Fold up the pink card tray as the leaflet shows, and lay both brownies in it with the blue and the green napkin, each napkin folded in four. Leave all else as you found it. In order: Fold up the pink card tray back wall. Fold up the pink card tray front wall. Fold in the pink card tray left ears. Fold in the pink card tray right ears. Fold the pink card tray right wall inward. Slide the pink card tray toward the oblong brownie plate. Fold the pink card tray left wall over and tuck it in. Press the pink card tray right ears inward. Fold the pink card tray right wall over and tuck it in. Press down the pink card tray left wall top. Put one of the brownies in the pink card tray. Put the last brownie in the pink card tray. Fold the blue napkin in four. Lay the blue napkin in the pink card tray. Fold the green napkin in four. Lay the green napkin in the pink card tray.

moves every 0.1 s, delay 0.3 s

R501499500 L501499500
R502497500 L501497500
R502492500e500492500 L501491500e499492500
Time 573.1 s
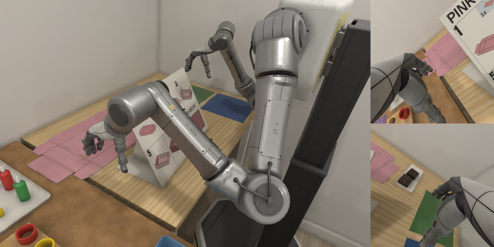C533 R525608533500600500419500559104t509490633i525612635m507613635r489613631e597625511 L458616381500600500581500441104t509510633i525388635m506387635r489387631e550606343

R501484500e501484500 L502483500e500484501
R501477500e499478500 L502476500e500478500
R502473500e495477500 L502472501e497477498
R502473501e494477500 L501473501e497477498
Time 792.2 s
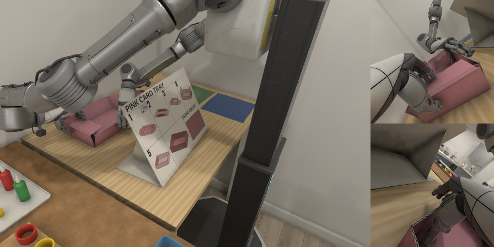C533 R451651479500596473502473404104t508486630i525613635m506613635r487612632e517572545 L402642456526586544457552426053t513484634i525415636m506414636r489414631e438564383

Rr501501500 L502499500
Rr501501500
Rr501501500 Lm500501500
R503499501499496500500 Lt500498500
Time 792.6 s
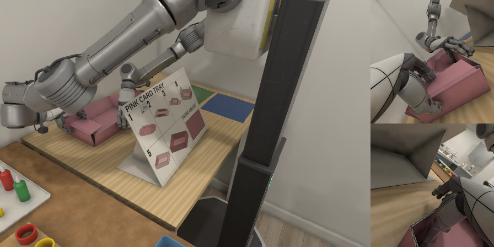C533 R451651480500596473501473404104t508486630i525613635m506613635r488611632e517572545 L403641457525587543456550425056t513486634i525414636m507412636r489413631e438564381

R505498502499491500500 Lm500502500
R506497502500487500500
R506496501500487500500 Lm499502500
R504491502500491500500 Lm499503500
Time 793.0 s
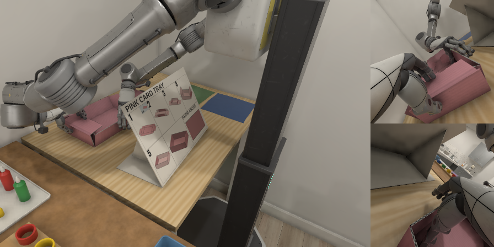C533 R451651480501596473503473404104t508486630i525613635m506613635r489613632e517572545 L403641457525587543456550425056t513485634i525414636m507412635r489413631e438564381

R502484502t500503502
R500480503500500500500
R499479503 Lm500504500
R495483505498505500500
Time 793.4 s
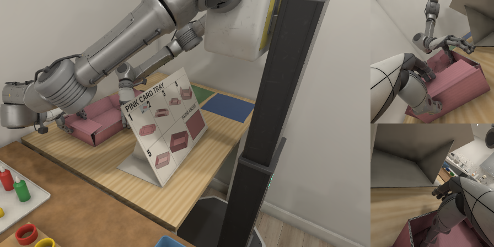C533 R453649480505596473519473406104t508486631i525613635m506613635r489613632e513570543 L403641457525587543456550425056t513485634i525414636m506412635r489413631e438564381

R490489507495511500500t500501500 Lt500498500
R487492508493515500500
R486493509493515501500 Lm500504500
R486493509493515501500
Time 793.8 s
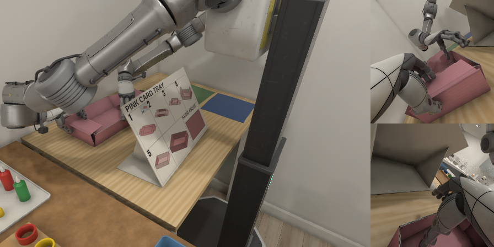C533 R451641482504596473517472405104t509489633i525613635m506613635r489613632e513566548 L403641457525587543456550425056t513485634i525414636m506413635r489413631e438564381

R487494508493515501500
R486493508493516501500
R487493509493516501500
R487493509493515502500 Lm500505499
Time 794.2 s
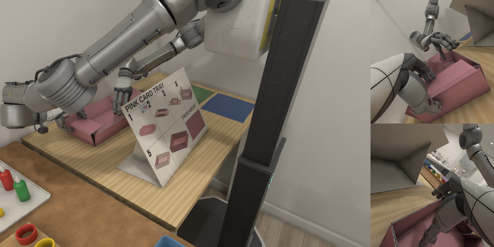C533 R446639484498593464499464407104t509490633i525613635m506613635r489613632e518570551 L403641457525587543456550425056t513485634i525414636m506413636r489413631e438564381

R487494508494515502500
R486495508495516501500
R485497509498517501500
R486499510500518501500
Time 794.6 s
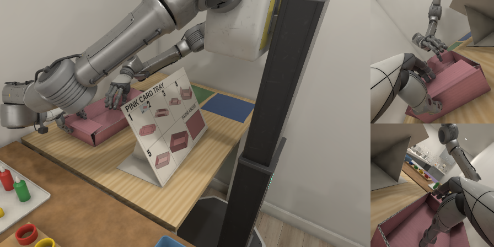C533 R438636488487589456477454414104t509490633i525613635m506613635r489613632e524573552 L403641457525587543456550425056t513485634i525414636m506413636r489413631e438564381

R486499509500518501500 Lt500497500
R486499509500518500500
R485499509500518500500
R486499509500518501500
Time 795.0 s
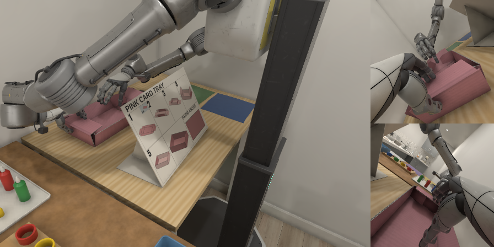C533 R431634492475587457457450424104t509490633i525613635m506613635r489613632e530577552 L403641457525587543456550425055t513485634i525414636m507413635r489413631e438564381

R486499508500518501500
R486501508502518499500
R487504508503517495500
R487506508504516493500
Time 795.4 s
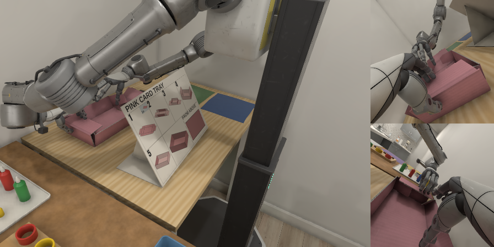C533 R424635496465587464439450438104t509490633i525613635m506613635r489613632e534579551 L403641457525587543456550425055t513485634i525414636m507413635r489413631e438564381

R487506508504516493500
R487506507504516493500
R487505507504515493500
R487505509504515493500e449449502
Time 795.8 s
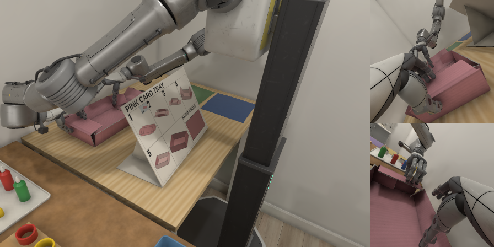C533 R417637500464590476423457454104t509490633i525613635m506613635r489613632e531576554 L403641457525587543456550425055t513485634i525414636m507414635r489413631e438564381

R487505510504516493500e453454492
R491504509504512495500e468470490
Re485487494
R502499501501501499500 Le496498504
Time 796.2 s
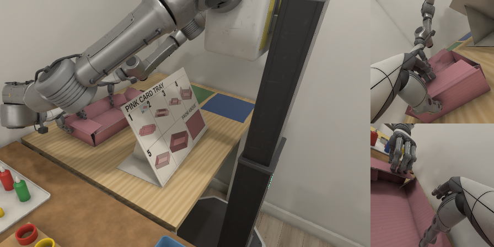C533 R412640504469594488410467471104t509490633i525613635m506613635r489613632e513558558 L403641457525587543456550425055t513485634i525414636m507414635r489413631e438564381

Lt500498499
hold
hold
hold
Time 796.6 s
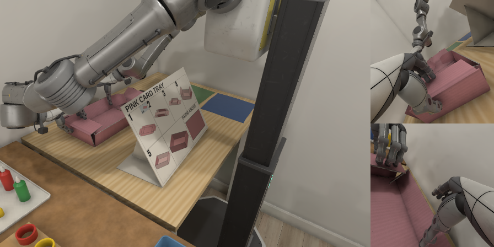C533 R409641506473596495406472480104t509490633i525613635m506613635r489613632e505550557 L403641457525587543456550425055t513484634i525414636m506414635r489413631e438564381

Lm500504500
R501499499 Lt500498500
hold
R501499500
